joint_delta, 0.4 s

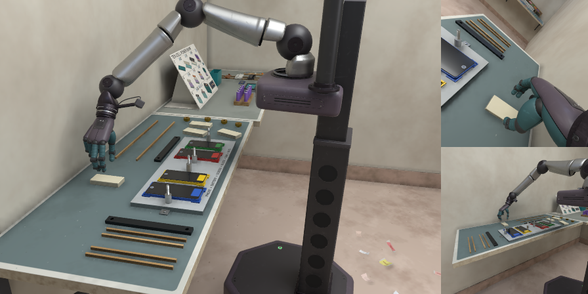R joints -14 75 30 62 11 37 -87, 543 396 72, 0 0 -100, -15 99 0, 54, tips 15 12 124, 23 81 125, 7 82 125, -10 40 66, -21 39 60. Torso joints 794. Base. Camera -136 1280 573, 30 -87 -39, -94 -33 1

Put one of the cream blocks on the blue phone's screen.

R492551496432494517486501t500499500i500500500m500500500r500500500l500500500 B500500500
